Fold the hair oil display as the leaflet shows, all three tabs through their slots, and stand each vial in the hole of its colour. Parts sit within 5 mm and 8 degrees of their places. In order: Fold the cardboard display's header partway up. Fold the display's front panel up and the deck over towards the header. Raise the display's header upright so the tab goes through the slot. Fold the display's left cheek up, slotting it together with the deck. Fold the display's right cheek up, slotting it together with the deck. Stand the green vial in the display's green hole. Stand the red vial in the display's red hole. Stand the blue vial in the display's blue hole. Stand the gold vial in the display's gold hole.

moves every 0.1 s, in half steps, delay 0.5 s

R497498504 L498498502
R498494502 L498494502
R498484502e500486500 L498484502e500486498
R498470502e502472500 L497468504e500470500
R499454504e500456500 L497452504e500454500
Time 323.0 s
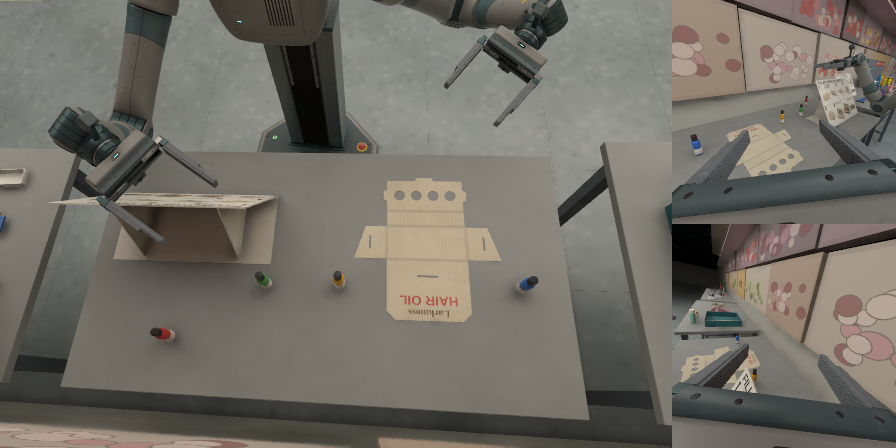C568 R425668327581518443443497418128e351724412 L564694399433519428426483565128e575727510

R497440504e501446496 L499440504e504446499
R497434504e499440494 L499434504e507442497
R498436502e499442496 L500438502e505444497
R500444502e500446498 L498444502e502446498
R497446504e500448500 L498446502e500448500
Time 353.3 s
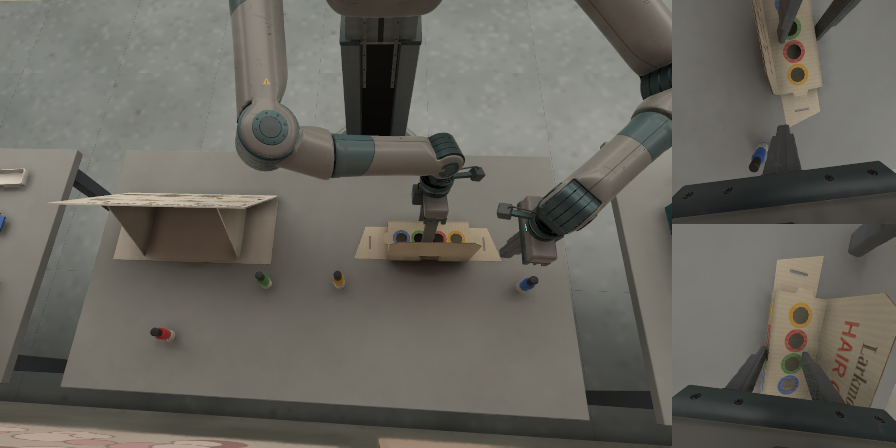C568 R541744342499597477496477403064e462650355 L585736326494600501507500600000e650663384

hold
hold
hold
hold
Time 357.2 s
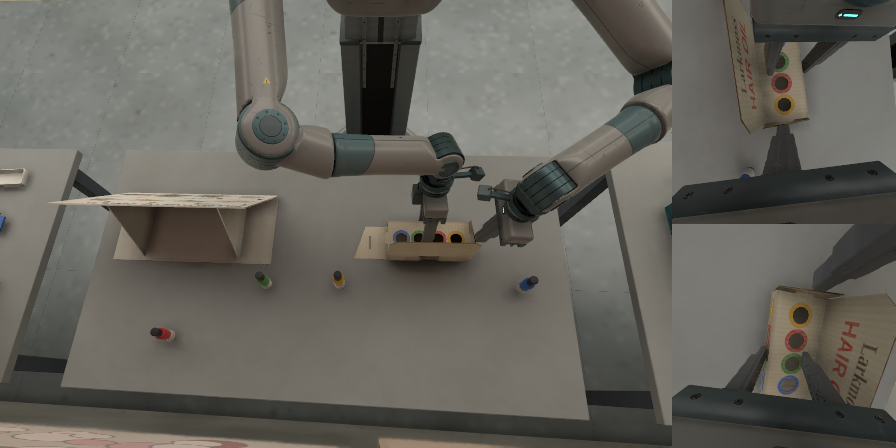C568 R541744342499597476496476403064e462650355 L571735335482598500504500600000e650667386

hold
R498494506502500499508 L497482503
R494484507504500499500 L495468505
R470470504506500502500 L491464512498494506500
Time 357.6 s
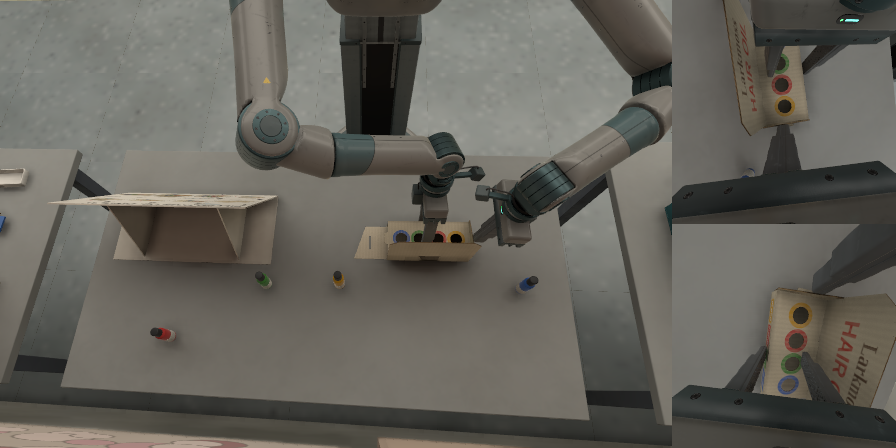C568 R541744342499597476496476403064e462650355 L570736335482598501504500600000e649667386

R442464501509500505500 L484472521497488512500
R414466498512500507500 L469484529495480519500
R398474493514500508500 L455494529496474524500
R387486490514502508500 L441502526495470528500
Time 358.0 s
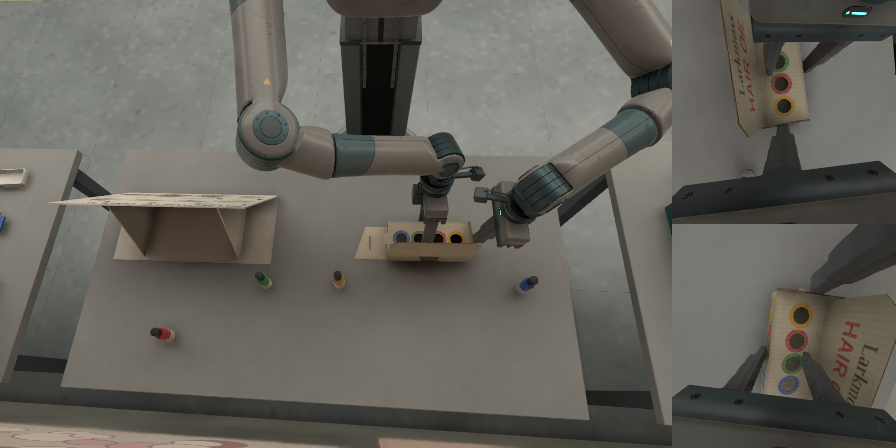C568 R541744342499597477496477403072e461649354 L570736335483599501504500600000e649667386

R383496489516502509460 L435508520495468528500
R383506487516502509460 L434512515495468528500
R385516490516500509460 L432514515495468528500
R391532489516502509468 L430514514494470529500
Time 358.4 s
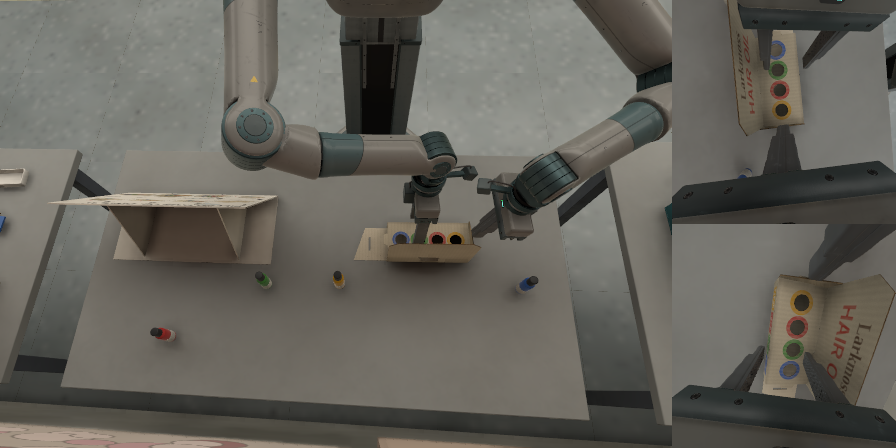C568 R534739342497598481497481402072e455646353 L568732337478597498498502600000e652666388

R403546493514502508500e448512515 L432512515492470529500
R425548494512502507500 L439510513493474525500
R451538497 L450510509495478519500
R473522499503500503500 L469516506496486514500
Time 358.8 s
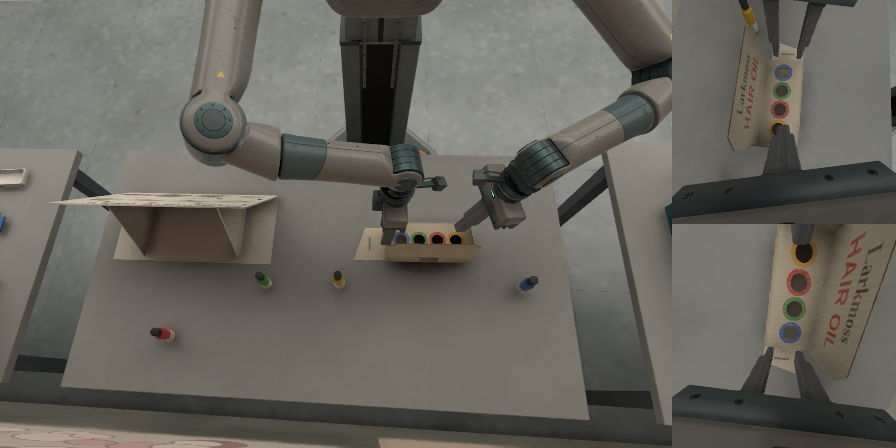C568 R514738340492599490496490401032e440642354 L558733341464593490479503598000e653671394

L484524504
L495526503
L497522503
L497516503
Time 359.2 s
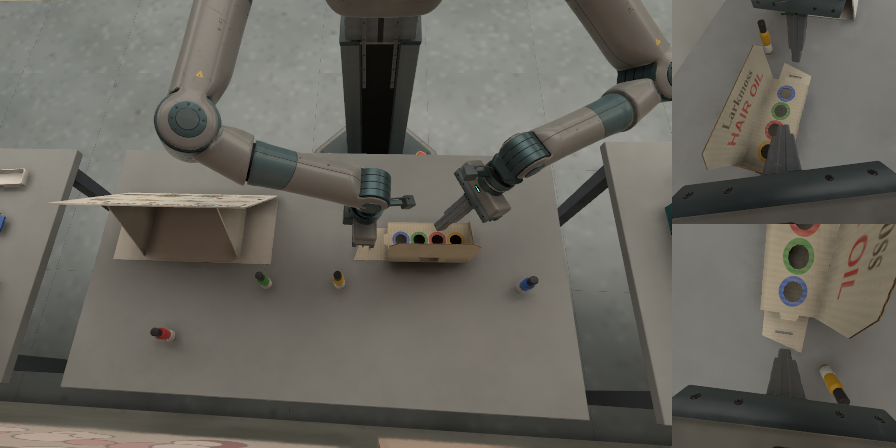C568 R498745338488599499496499400000e430644357 L547736343452585479462501593000e652679401

L498510501
hold
hold
hold
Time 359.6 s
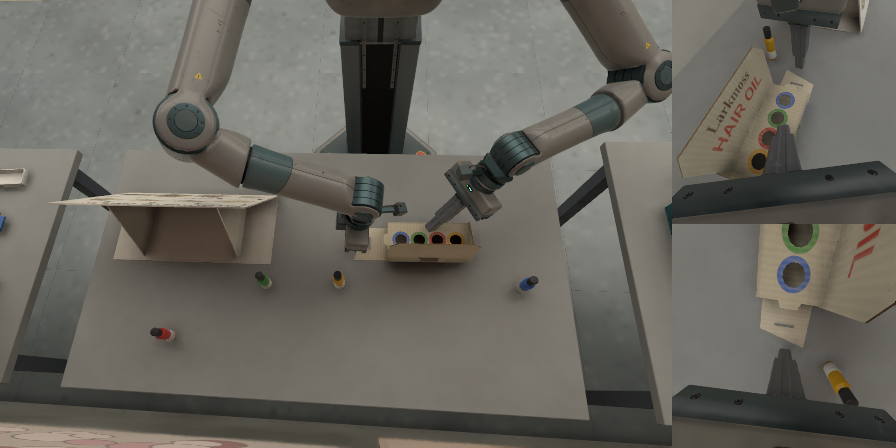C568 R495748338486599501496500400000e429645357 L543739343449582475456500590000e650684404

R501514498
R501526496
R503532497
R502526499
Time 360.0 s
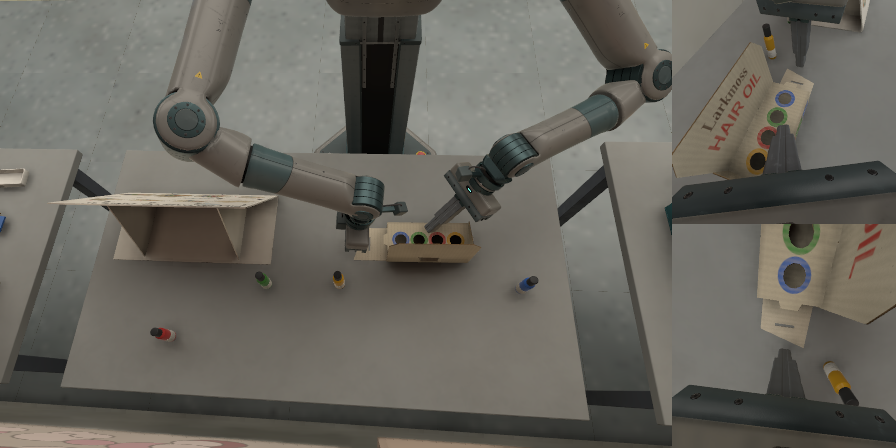C568 R495748338486599501496500400000e429645357 L543740343448582475456500590000e650684405

R504514499500500500500
R506506500
R508504500
hold
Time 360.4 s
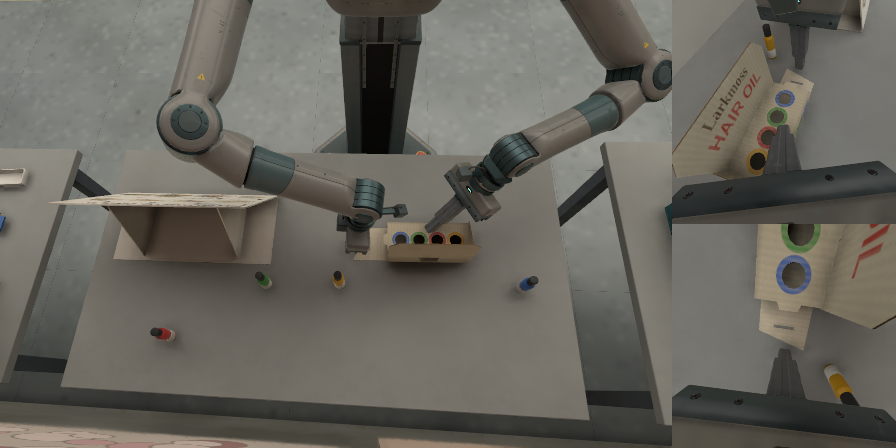C568 R495751337486599501496500400000e430646357 L543740343448582475456500590000e650684405

R510500501 L497510503
R508498500
R506494500
R504490501
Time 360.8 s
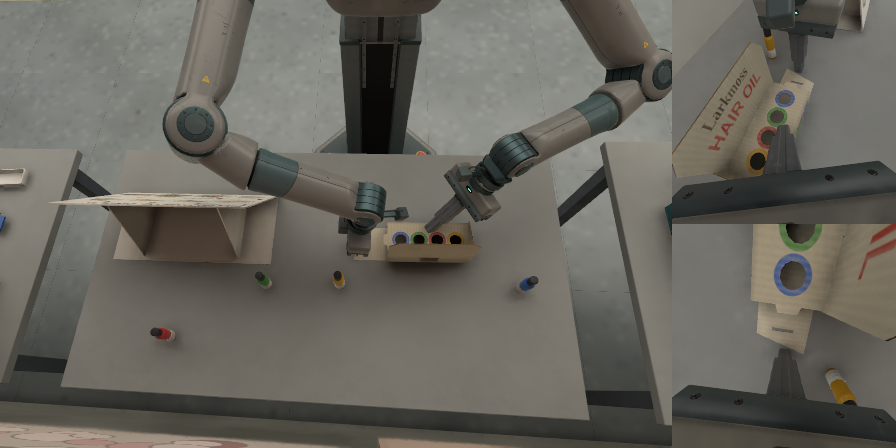C568 R495753337486599501496500400000e431648358 L543740343448582475456500590000e650684405

R504482501
R504478501
R506470502499500496500
R510462501500500492500
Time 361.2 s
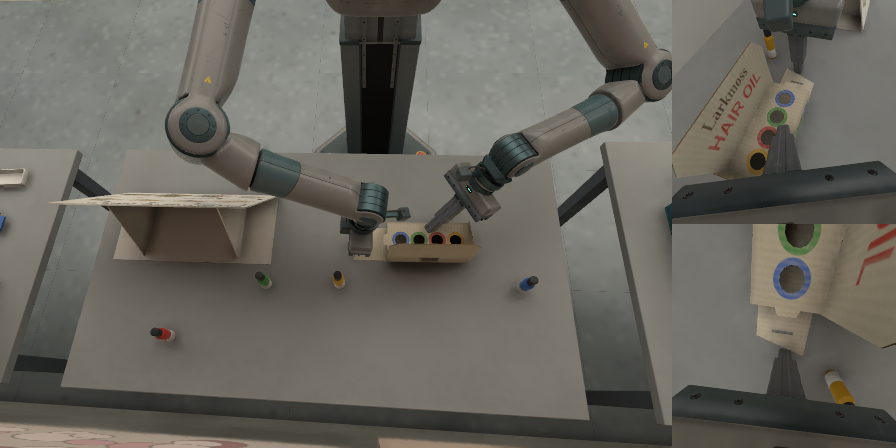C568 R496753337486599501496500400000e432649357 L543740343448582475456500590000e650684405

R516456500500500484500
R523456500499500479500
R529460500499500473500
R535464499498500470500
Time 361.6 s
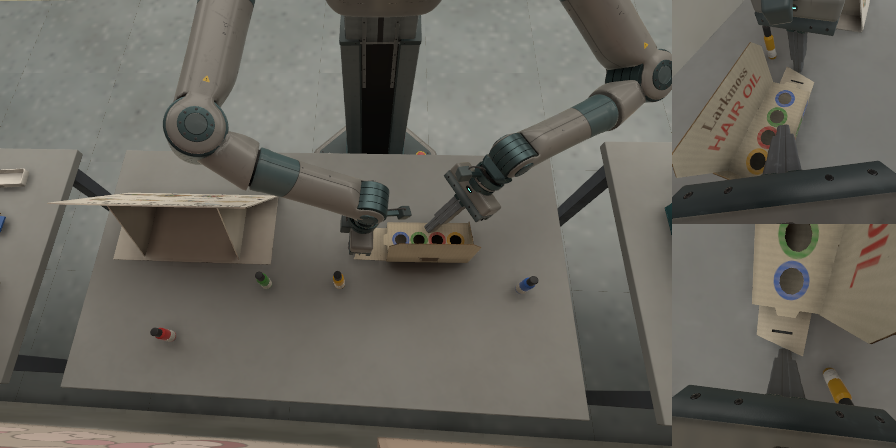C568 R497750337486599501496500400000e432647357 L543740343448582474456500590000e650684405

R542470499498500468500 L497510503502500499500
R546476500498500470500
R548482500498500475500
R546490500499500481500
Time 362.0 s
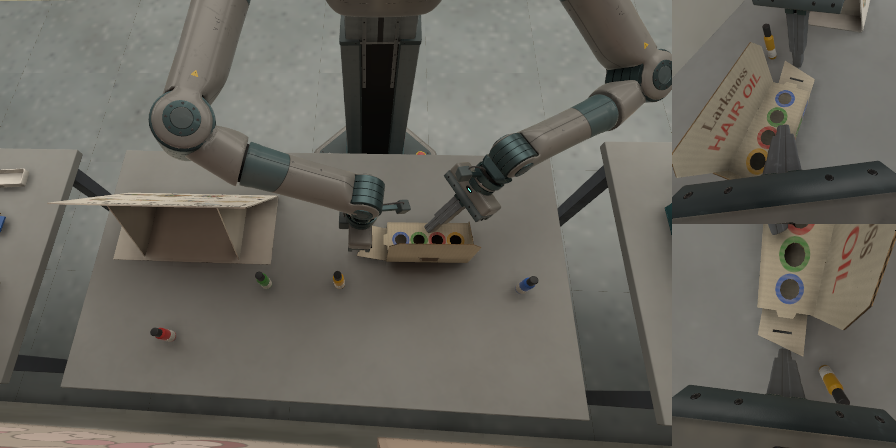C568 R499744337494600501496500400000e428644357 L543740343448582474456500590000e650684405

R542496499501500488500
R537502500
R531506500
R525508500
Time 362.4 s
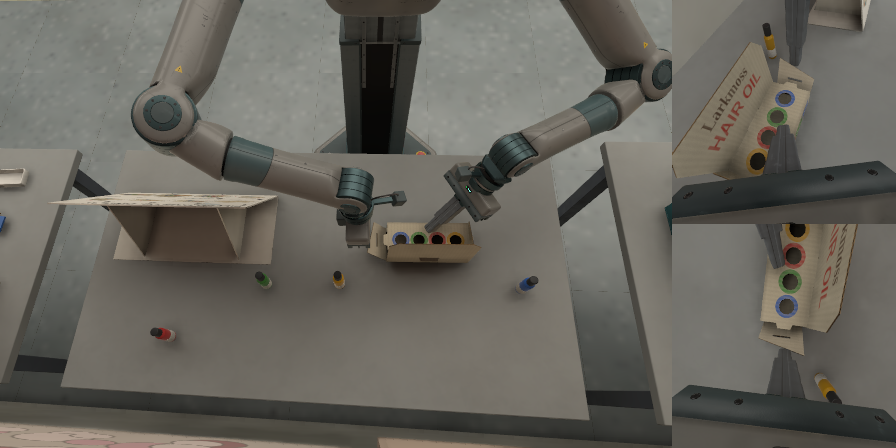C568 R505738337510599499495500400000e421644360 L543740343449582475456500590000e650684404

R516510500500500500500
R510510501
L499510504
hold
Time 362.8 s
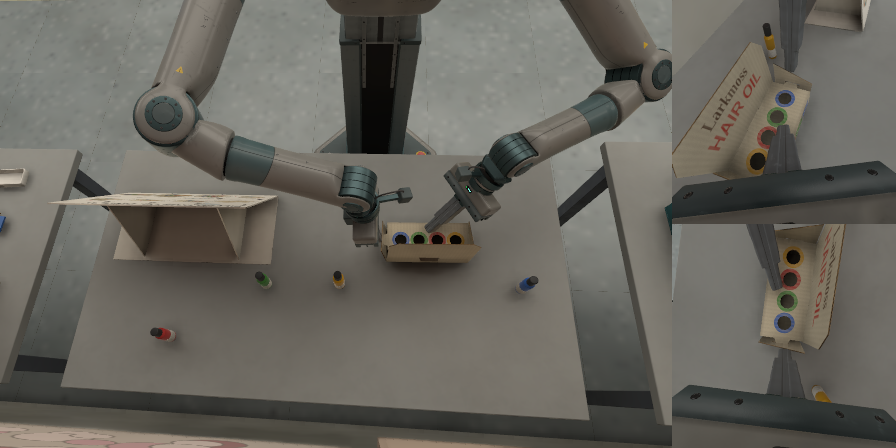C568 R512736336517599500496500400000e422645360 L543740343448582475456500590000e650684404

hold
R499496502e505488495 L497496503
R498480499e499480496 L495480503
R483456493498508499500 L480456505500502500500
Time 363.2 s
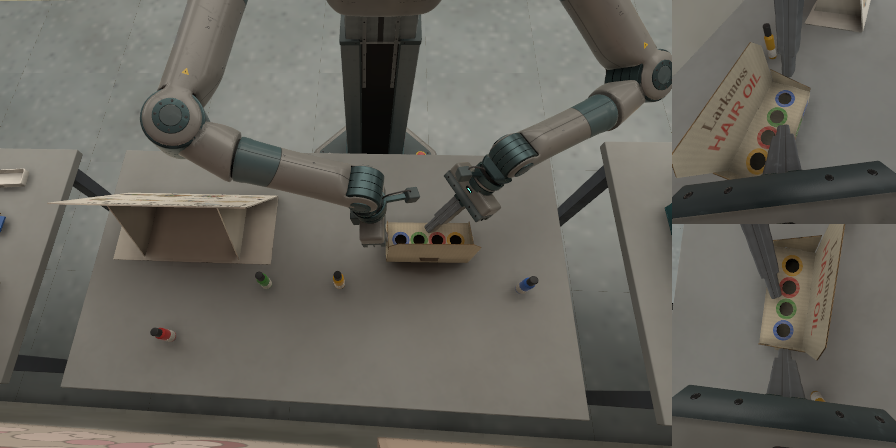C568 R515736336518598500496500400000e424645359 L543740343448582475456500590000e650685404

R462434486497516497500 L459432508500504500500
R432428469495524495500 L425426509500506500500
R406436456495530495540 L397430506500508500540
R387452441493534494540 L377444496500508500540
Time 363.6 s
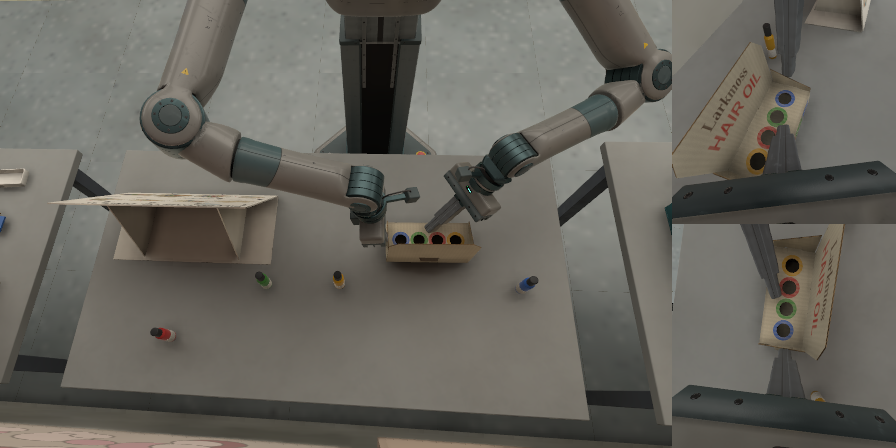C568 R515735336518598500496501400000e424645359 L543740343449582475456500590000e650684404

R381468435493534494540 L369456488500508500537
R377482434493534494521 L366468481500508500500
R376488436494536492500e418492551 L366478476500508500500
R373494439494536492500e424492550 L366486468498508499500
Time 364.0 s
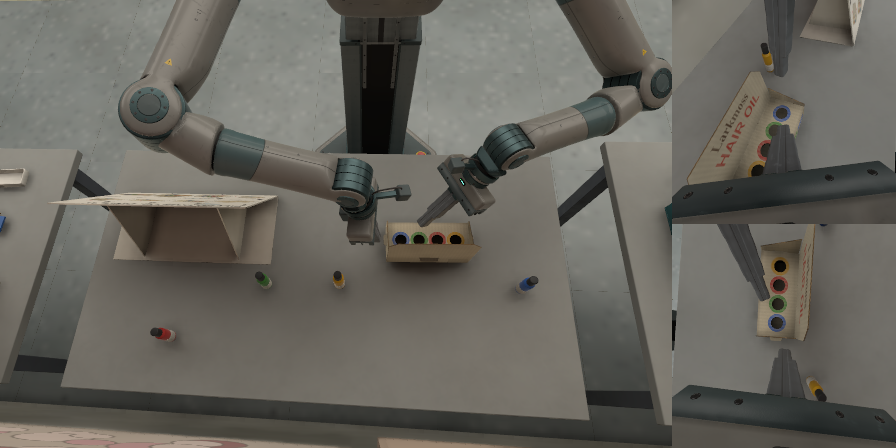C568 R508726333519598496486499401000e418639360 L535730344448582476458500591000e647684399

R373498441493538494500 L368492460498508501500
R372500443491538494500 L370496453498506501500
R372500445491538494500 L375500448499506502500
R369502448491538494500 L377504442499506502500
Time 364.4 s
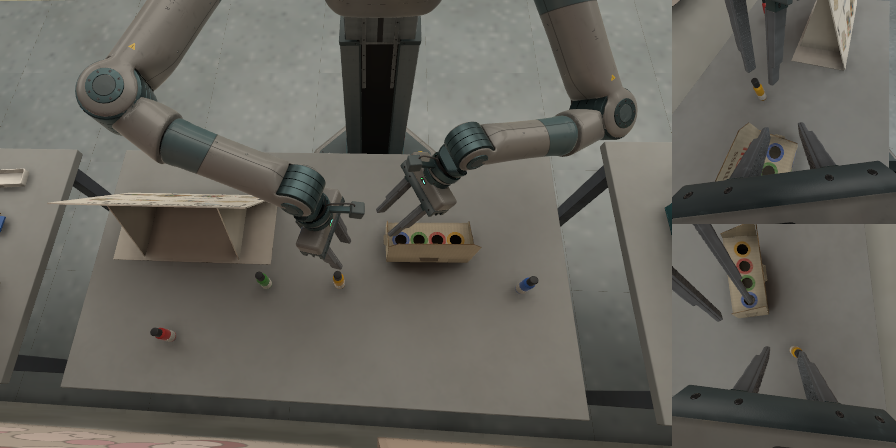C568 R488720321521597489466496406052e402635367 L513723341447582479463499593052e629689386

R370502451491538494500 L380506439499506502500
R367502454491538494500 L380506437498506501500
R369500457492540492500e459500545 L380508439498506501500
R366498460492540492500 L378508445
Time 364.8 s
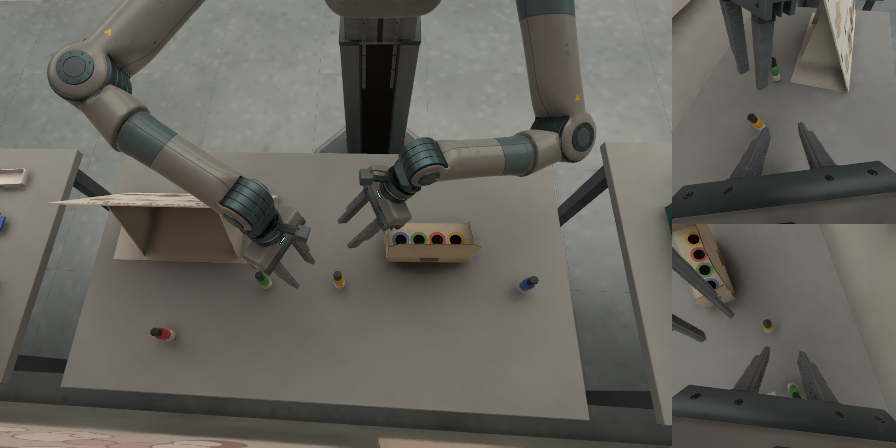C568 R467720311522596480446495416052e390634376 L491722334446582481467500594052e607691375

R365498464493540494500 L379508455498504501500
R364500468493542494500 L398506473
R363500470491542494500 L425502486498502501500
R364502474491542494500 L459500497
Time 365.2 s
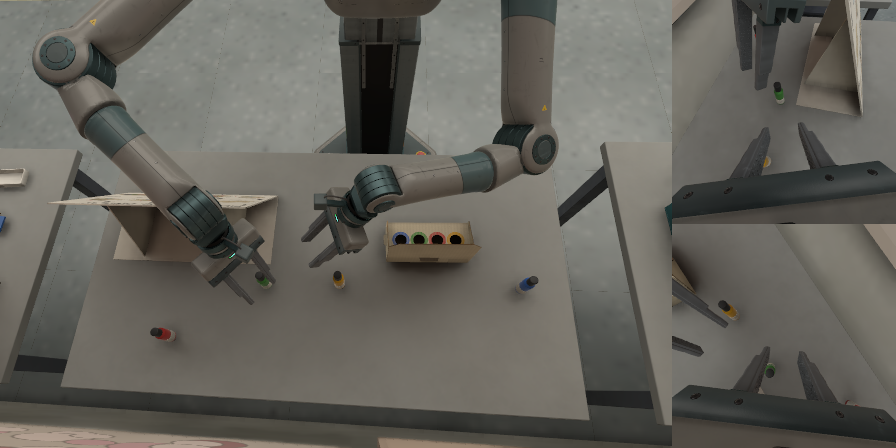C568 R444721302521594471429494430052e380636385 L469723323445582483471499596052e586688367

R364504474491542494500 L485498500
R364510476491544494500e487510524 L498498501500500500500
R367512477491542494500e491510516 L502498501
R389514481491536494500e496508507
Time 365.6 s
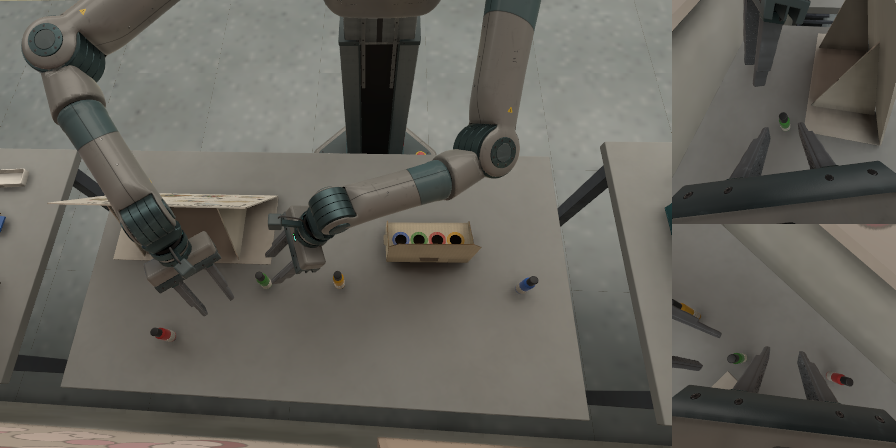C568 R420721295517591463414496450052e373636393 L449725316444582485473500596052e565682364

R419512486495526497500e501512502
R456506492497516497500e505512497
Re505508495
R498498501
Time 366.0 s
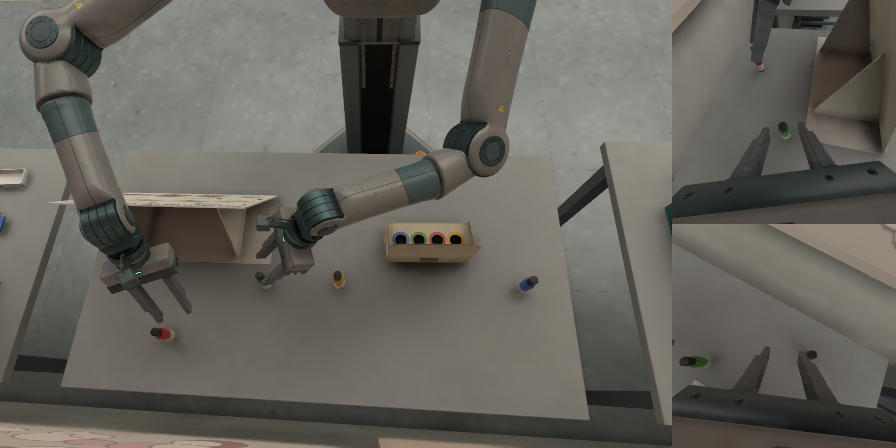C568 R397723290511589456404498473052e369637399 L446725316444581485473500596052e560681364

hold
hold
hold
hold
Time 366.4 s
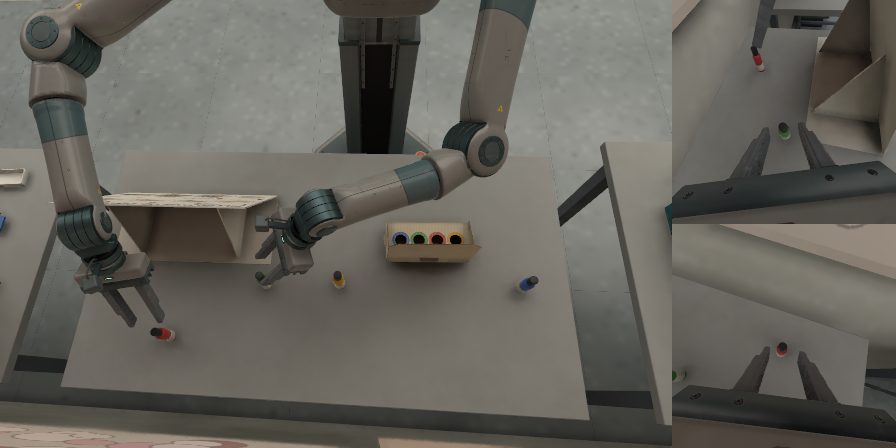C568 R383725288507587452401501487052e368638401 L445725316444582485474500596052e559681364

hold
hold
R505494503 L506496502
R507494504 L508496502
R507494504
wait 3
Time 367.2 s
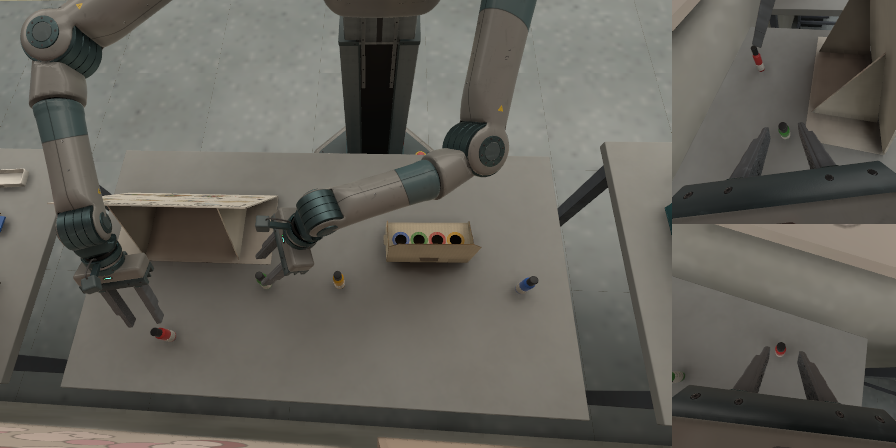C568 R383725288507587452401501488052e368638401 L446725316444582485473500596052e560681364

R509516490 L494518498
R513534476499500502493 L485536494500500500492
R516546471 L477544494
R509542473499500502495 L475540493499500502496
R507530483 L480528497
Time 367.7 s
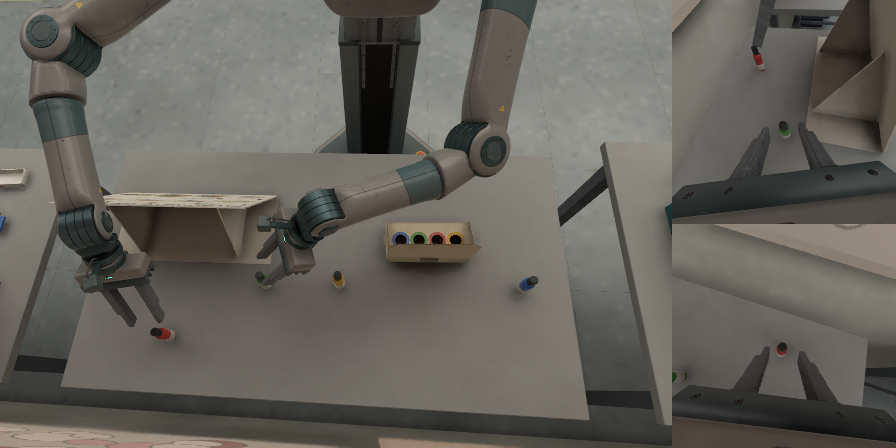C568 R384725288507587452401501488052e368638402 L446725316444582485473500596052e560681364

R504518493 L490518499
R503508497 L494508500
hold
hold
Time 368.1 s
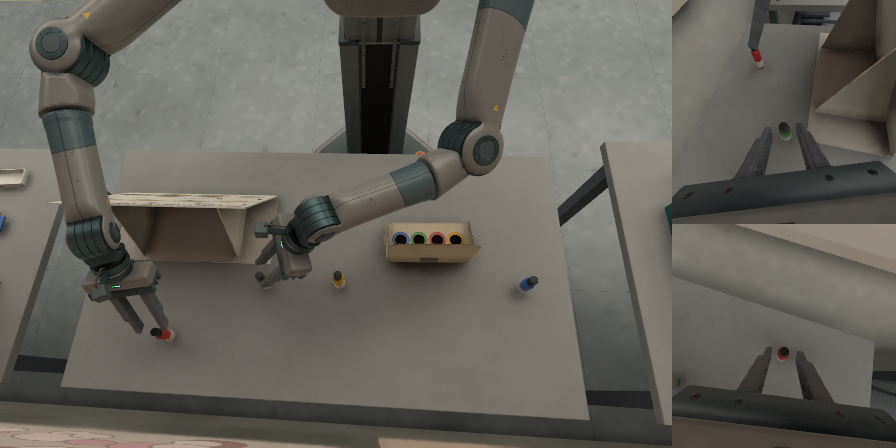C568 R385730284506587452401500487040e371641398 L443731315444582485474500596040e557681365

R502498501500500500474 L501498502500500500473
R503496503
R503494503 L503496503
hold
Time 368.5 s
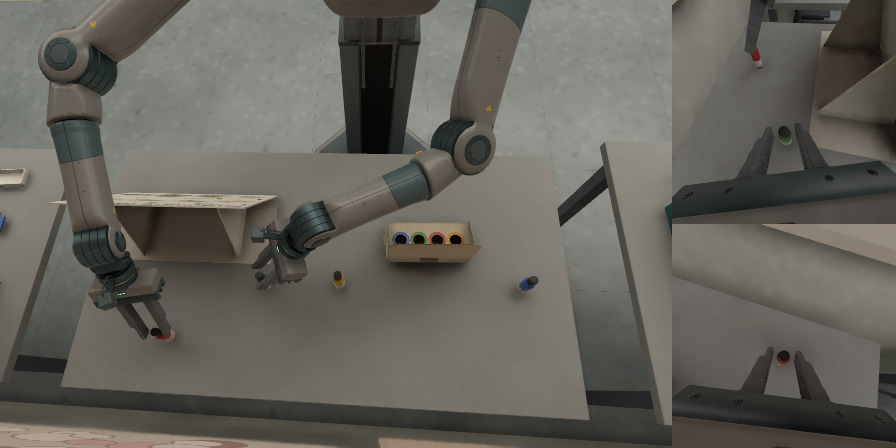C568 R385734282506587452401500488040e374644395 L441734314444581485474500596040e554682366

hold
R501494502500500500493 L504496501500500500493
R501496502500500500504 L501496502500500500504
L501496502
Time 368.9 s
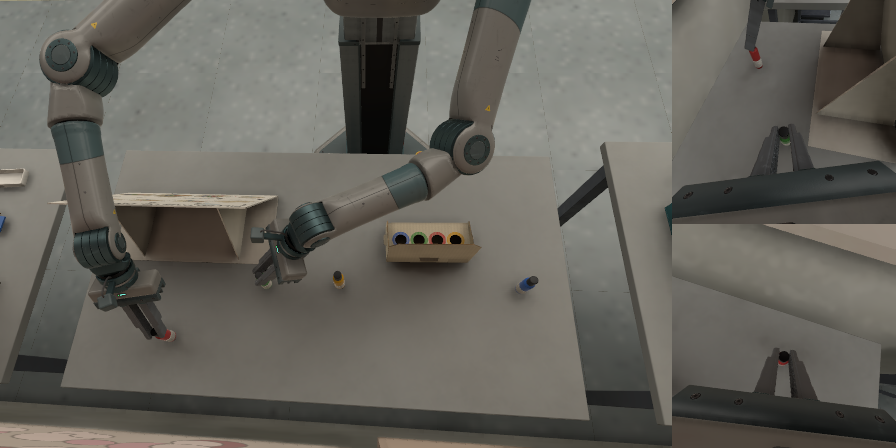C568 R385734282506587452401500488018e374644395 L441735314444581485474500596018e554682366

R503496503
hold
hold
hold
R503488503 L503488503
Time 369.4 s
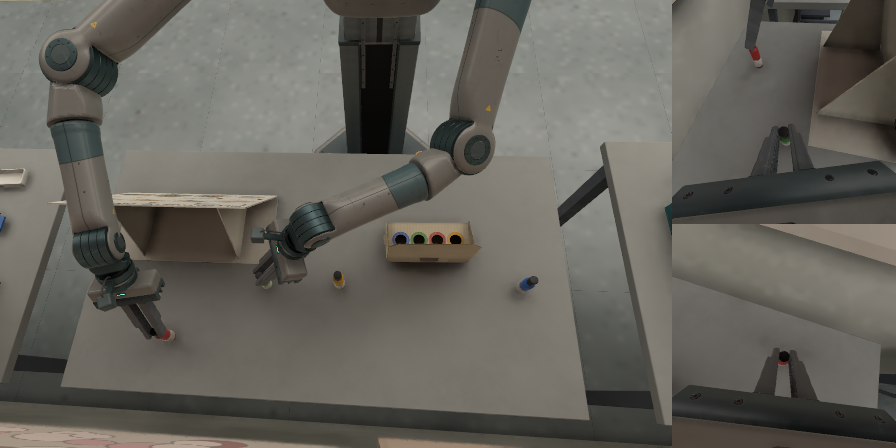C568 R385734282506587452401500488018e374644395 L441734314444581485474500596018e554682366

R505476503 L505476503
R517456507498498499500 L516456509500494500500
R536440514498494499500 L530440518500490500500
R570436525500490500500 L558432538500484500500
R602440536500488500500 L584436556500482500500
R623448543500488500500e494476500 L604444569500480500500
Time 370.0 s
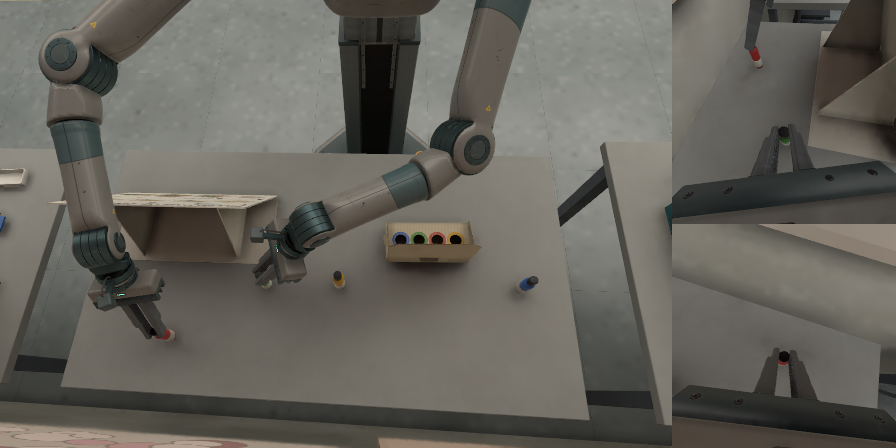C568 R385734282506587452401500488018e374644395 L441734314444581485474500596018e554682366

R631454545500488500500e496476499 L611450573500480500500
R633458544500488500500 L613454574500482500500
R633462546500488500500 L615456572502482501500
R633462546501488498500 L619460565502480501500e591524524
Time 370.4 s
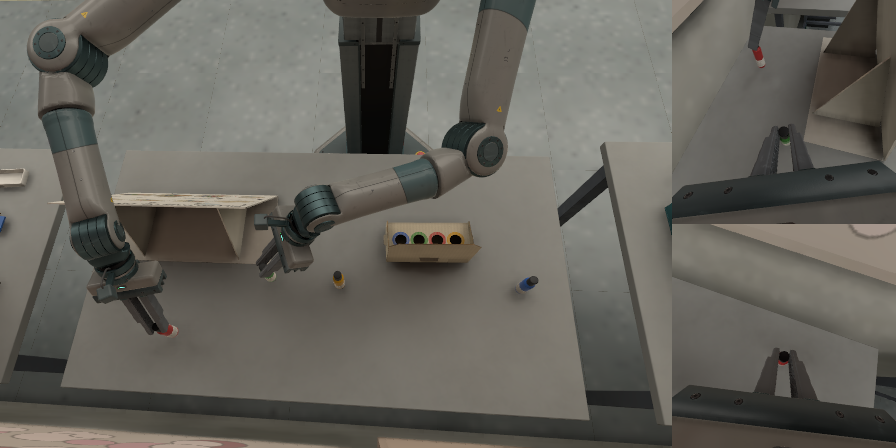C568 R392725284508587452401500484018e371640397 L447724317445581481467500595018e560682364

R633460546501488498500 L626464556502480501500e592520529
R633462544501488498500 L631472543501480498500
R633462544500488500500 L639478531501480498500
R633468544500490500500e535498455 L642484517501478498500
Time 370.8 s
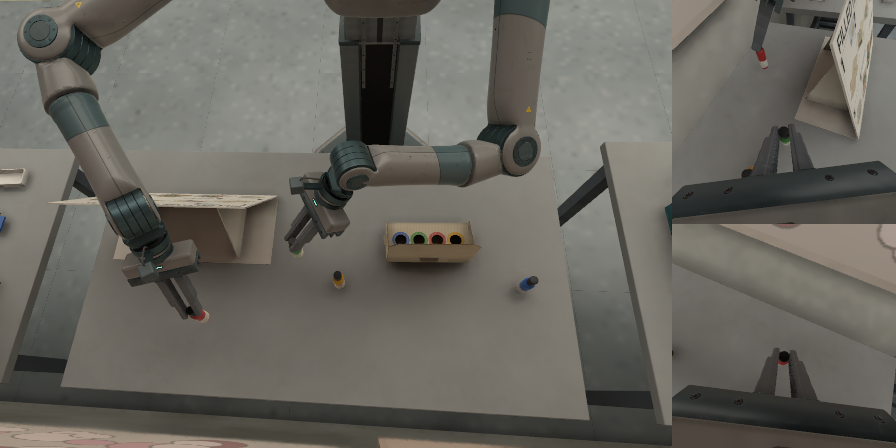C568 R414717291511587452403500477018e370635398 L465716329447581474457501590018e577687366

R635470546500488500500e540496451 L643490507502480501500
R635478546502488501500e548500445 L644494497500480500500
R635482546502488501500e553502442 L643498491500480500500
R636488547500488500500e560508439 L644498489501480498500
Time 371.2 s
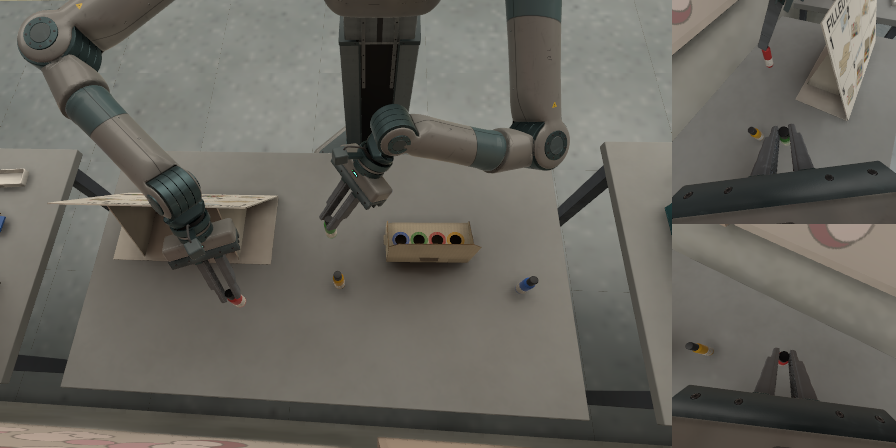C568 R436711299515587453404500471018e372634395 L486710338451581468446500584018e594691371

R633492546500490500500 L640498488501480498500
R610496538501490498500 L615498489500484500500
R582498528 L585498494500488500500
R545498516 L546498498
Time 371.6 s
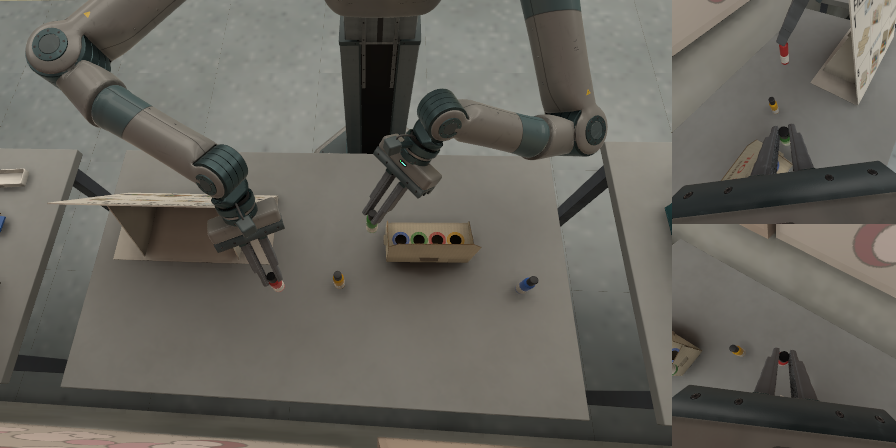C568 R459707306517587454407500465018e378634387 L510709339455581463436500577018e613690378

hold
L504500501
hold
R499498504
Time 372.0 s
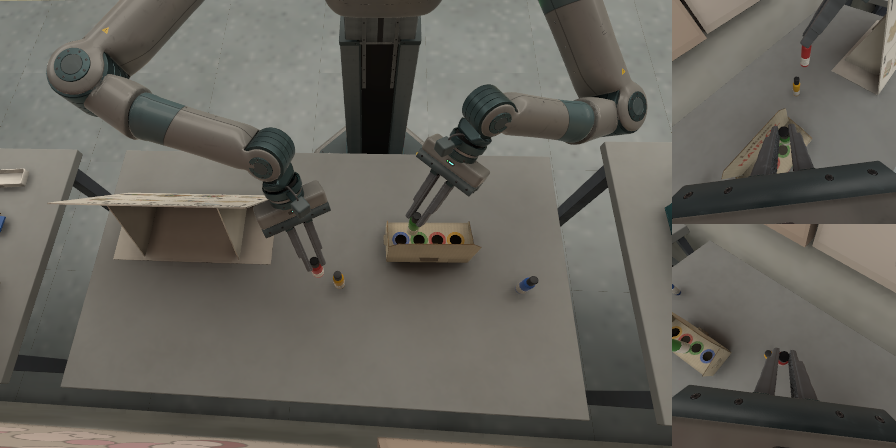C568 R480706313520587456409500459018e388635378 L532709336459581459429500570018e633687387

hold
hold
hold
hold
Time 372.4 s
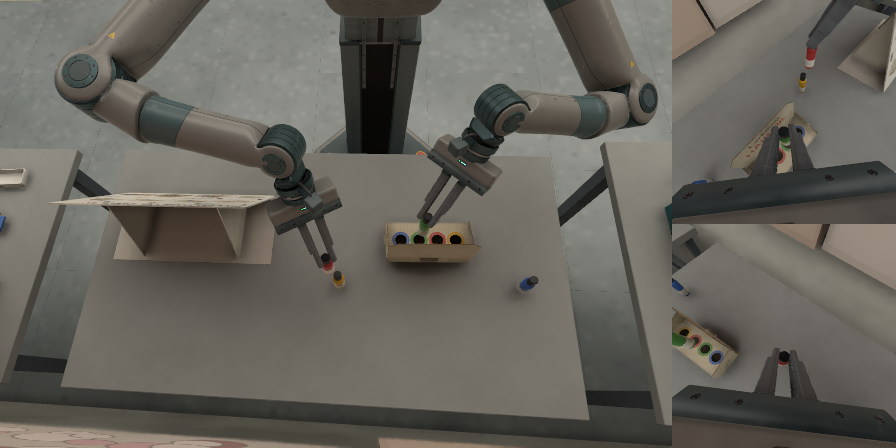C568 R484706314521587456409501458018e391637375 L536708336460581458427500569018e638685390

hold
R499498502
R498500501 L497498503
hold
R497500503
R497498503
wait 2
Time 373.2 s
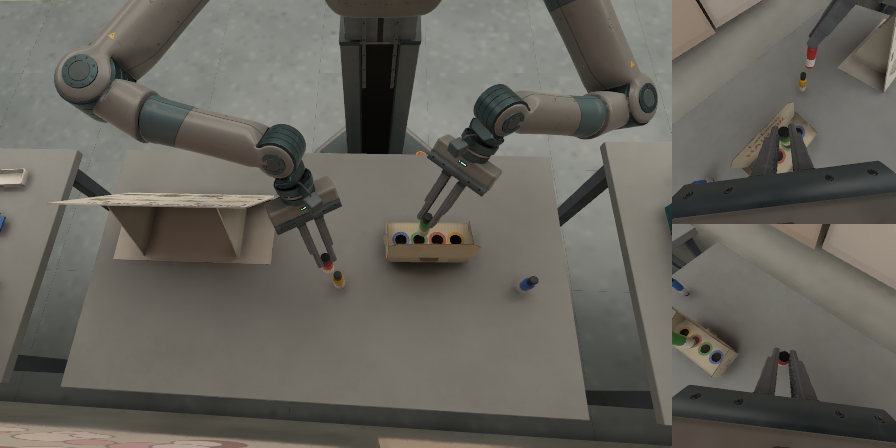C568 R484706314521587456409501458018e391637375 L536709336460581458427500569018e638685390

hold
L499528502
L499556502
L499572502
